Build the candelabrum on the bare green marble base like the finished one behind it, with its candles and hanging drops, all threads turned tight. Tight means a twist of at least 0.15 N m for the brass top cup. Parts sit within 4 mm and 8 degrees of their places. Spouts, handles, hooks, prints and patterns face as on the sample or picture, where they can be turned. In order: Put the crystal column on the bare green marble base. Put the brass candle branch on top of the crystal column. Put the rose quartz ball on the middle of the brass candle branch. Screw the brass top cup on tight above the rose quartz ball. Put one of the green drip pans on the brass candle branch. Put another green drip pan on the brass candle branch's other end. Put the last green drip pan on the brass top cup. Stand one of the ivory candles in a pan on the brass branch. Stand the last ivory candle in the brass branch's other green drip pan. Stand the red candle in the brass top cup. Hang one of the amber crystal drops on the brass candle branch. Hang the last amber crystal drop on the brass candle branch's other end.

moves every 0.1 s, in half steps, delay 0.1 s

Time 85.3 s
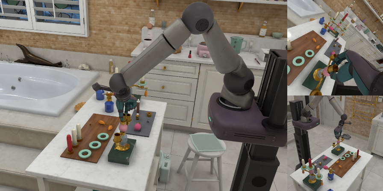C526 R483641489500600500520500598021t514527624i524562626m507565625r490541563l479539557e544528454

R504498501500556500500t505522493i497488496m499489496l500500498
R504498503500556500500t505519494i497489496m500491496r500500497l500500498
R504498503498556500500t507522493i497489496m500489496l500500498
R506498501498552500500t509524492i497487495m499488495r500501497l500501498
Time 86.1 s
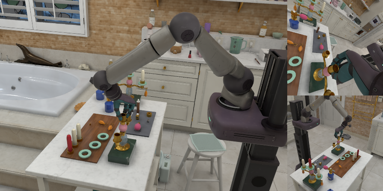C526 R483641489500600501571499571019t509529623i525561625m506564625r490541557l478541552e535536456

Rt515525491i496487495r500501499l500501499
hold
hold
R504498501498496500500t508513497i498493498m500493498
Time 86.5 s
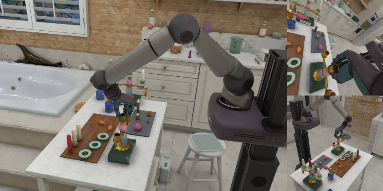C526 R483641489500600501573499569019t509529624i524561625m506564625r490542556l478542551e535537456

R504498501498490500500t499500500i501500500m500500501
R504498499500478500500t499498500i501502500m500502500e510488502
R504498499500462500500t499497500i500504500m500504500
R504498501500430502500t501494500i500509500m500508500r500499502l500499502
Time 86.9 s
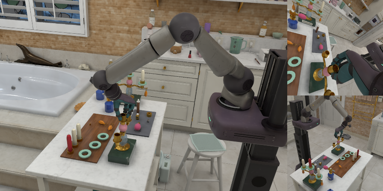C526 R483641489501600500569499572023t509526624i525563625m506565626r490542556l478542551e535536456

R502498502500402502500t504494500i499509500m500506500r500497503l500499503
R502498500500398500500t505497500m500503500r500498506l501498506
R502498500500414500500i499502500l500499504
R502498500500446500500t502501500r500500503l500500503
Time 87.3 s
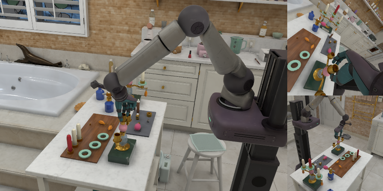C526 R483641489500600500530500596036t512521624i525572625m506572625r490540559l478540554e542529454

Rr500500502l500500502
Rt501500501r500500502
Rr500500502
Rr500500502l501500501
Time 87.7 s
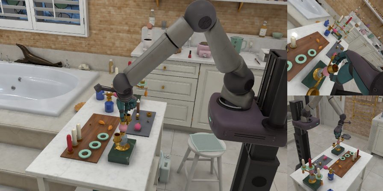C526 R483641489500600500506500600035t514522624i524572625m506572625r490540563l478540558e546526454

Rr500500502
hold
Rt501506500i500495500m500495500l500499501
R502498502500502500500
R502498502500504500500t500506500i500495500m500495500
Rt500506500i500495500m500495500
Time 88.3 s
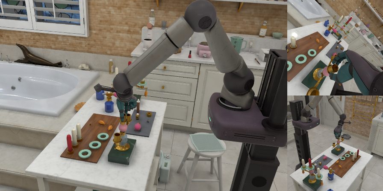C526 R483641489500600500507500600028t515525625i524569625m506568625r490540566l479539559e546526454

Rt500501500i500495500m500495500
R504500503500502500500i500495500m500495500
Rt501508498i499498499m500497499
R502500500500502500500t502519495i499494498m500494497r500501498l500501498
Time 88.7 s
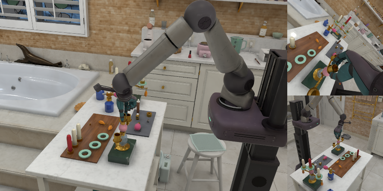C526 R483640489500600500508499600023t515525625i524564626m506564626r490540566l479539559e546526454

R502500500500506500500t503529490i498490496m499490495r500500497l501500497
R502498500500518500500t503530489i498487496m499488494l501501497
R504498503500534500500m499487494r500500497l501501497
R504498503500546500500r500500497
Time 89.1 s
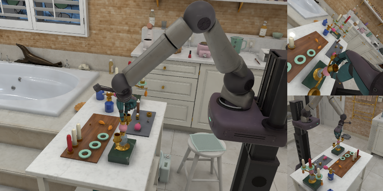C526 R483641489500600500512499599020t514529624i524564625m506564625r490540563l479539557e545527454

R506498503500552500500l500500498
R506498503500556500500t507528490m500486494r500500497l500500498
R508498503500558500500
R506498503498558500500t511528490r500501497l500501498
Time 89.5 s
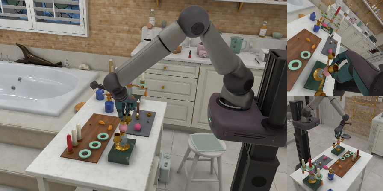C526 R483641489500600501538499592020t509529624i525563625m506565625r491540560l479540554e541531454

R504498503498556500500
R504498503500548500500t513528490m499488495l500501498
R504498503500538500500r499501499
R504498503500524500500t515529490i497488496l500501499
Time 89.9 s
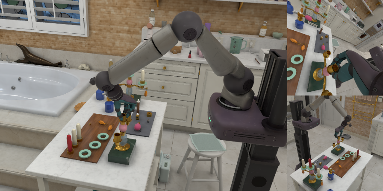C526 R483641489500600501567499574019t508529624i525563625m506564625r491541557l478541552e536536455

hold
Rt516529489i497487495r500501499
hold
hold
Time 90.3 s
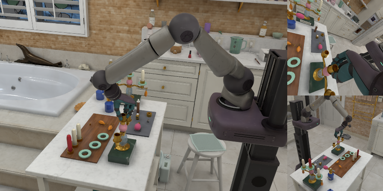C526 R483641489500600500573499569018t509530624i525563625m505564625r490542556l478542551e535536456

Rt509515496i498494498m500494497
R504500503t499500500i499500500m501500500
Rt499498500i500502500m500502500
R504496503t500496500i500504500m500504500
R502480502t502490500i500510500m499511500r500499502l500499501
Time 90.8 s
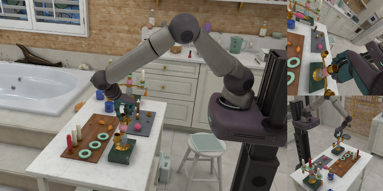C526 R483641489501600500573499569023t508527624i525565625m506565625r490542556l478542551e535536456

R502458502t505488500i499511500m500510500r500497503l501498505e515478510
R497438504500500502500t505492500i499508500m501507500r500499506l500499503
R492432509502500502500t504498500i499503500r500499504l501498506
R478456525503500505500i499500500r500500503
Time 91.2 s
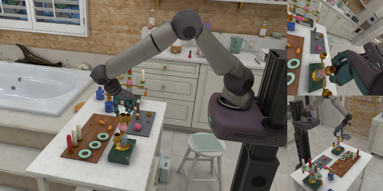C526 R483634489500600500573500568044t513516624i525575625m506575625r490540561l478540555e537534457

R463490541507500507500t502502500r500500502
R444532558511502510500r500500502l500500502
R435562566514502514500t501501500r500500502
R432586568518502517500r500500502
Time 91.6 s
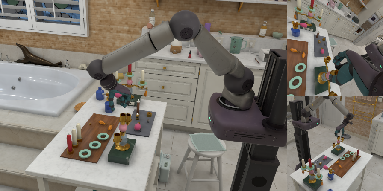C526 R476633496496600505573500568042t515518624i524575625m506576625r490540564l479539559e535535459

R439602563519502519500r500500502
R449614553521502520500
R458622544521502520500
R468626535520502517500
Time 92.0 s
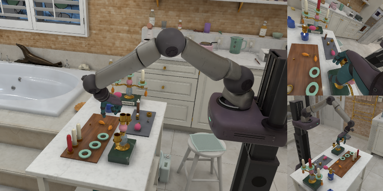C526 R465650506487598516574499567042t515518624i524575625m506576625r490540566l479539559e525549459

R475622528516502515500
R482602521510502512500
R490574515507500509500
R496542510
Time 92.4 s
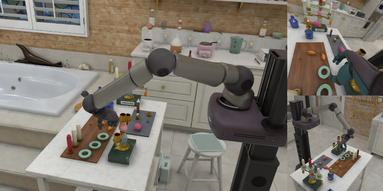C526 R460671511479594525575499566042t515518624i524575625m506576625r490540566l479539559e518569458

R499520504
hold
hold
hold
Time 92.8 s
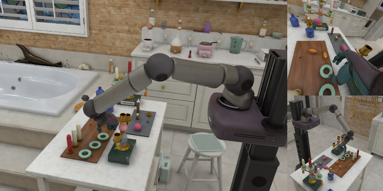C526 R459674512478594525575500566042t515518624i524575625m506576625r490540566l479539559e518571458

hold
Rt500497501i499505501m500496498
Rt500488502i497515502m499481487
Rt500477500i495523500m499473471
Rt500474498i493523498m500474456
Rt500481497i494516497m501486467
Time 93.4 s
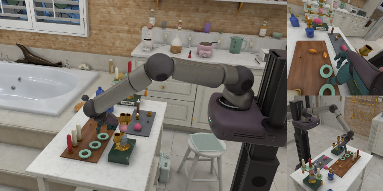C526 R459674512478594525575500566055t515502626i520594627m505552604r490540566l479539559e518571458

Rm501496480
Rm500500492
hold
R502502502t500505501i500495501m500500498
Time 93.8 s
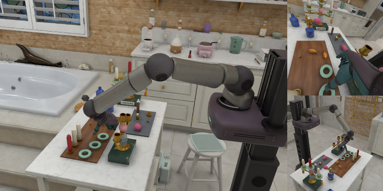C526 R459674512478594525575500566071t515488623i515604624m506544575r490540566l479539559e518571458

R499514508502500500500t500511501i500488501
R494532513t500514501i500488501
R489552518t500504501i500499500
R487562520500502502500t500503500i500501499
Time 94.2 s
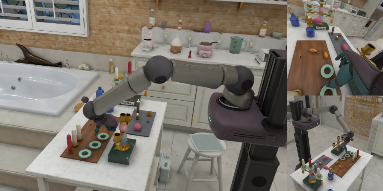C526 R459677513478594526575499566053t515500624i515592626m506544574r490540566l479539559e517573458

R489558518t500503500i500498500
R494544515t500509500i500491500m500500498r500501498l500500499
R496524510t500502500i500498500m500499500r500500501l500500501
R499512506t500502500i500498500r500500501l501500500
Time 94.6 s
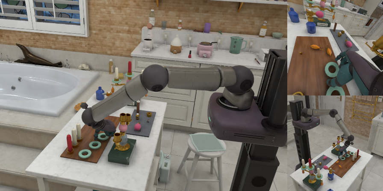C526 R456686516477594526576500566047t515505625i515589626m506544573r490540565l479539559e515583462

Rt500498499i500502499m500500501l500500501
hold
Rt500498500
Ri500501500
hold
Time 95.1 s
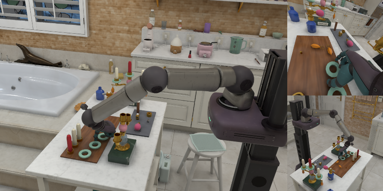C526 R456687516477594526575500566049t515503624i515590625m506544574r490540566l478539560e514584462

hold
Rt500504500i500494500
R502500502
Ri500494500
Rt500504500i500494500
Rt500504500i500494500
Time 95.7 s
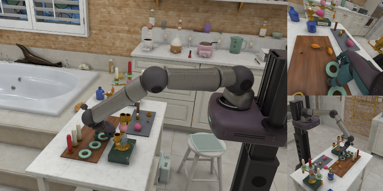C526 R456687516477594526575500566043t515506625i515585625m506544574r490540566l478539560e514585462

Ri500495500
Rt500503500i500495500
Rt500499500i500499500
Rt500503500i500496500m500500499r500500499l501500499
R502496500t501508499i501492499m500500497r500500497l501500497
R502482500t501512499i501489499
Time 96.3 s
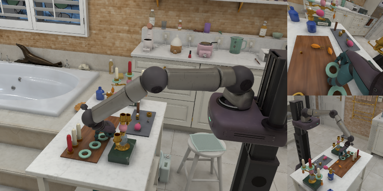C526 R456687516477594526575500566038t515508625i515579625m506544574r490540566l478539560e514585462

R504462501500498500500m500500497r500500497
R504430501500496500500t501513499i501487498m500500497r500500497l501500497e509440491
R508406501500492500500m500500497r500500497e514418488
R514386498500488500500t500512499m500500497r500500497e525396482
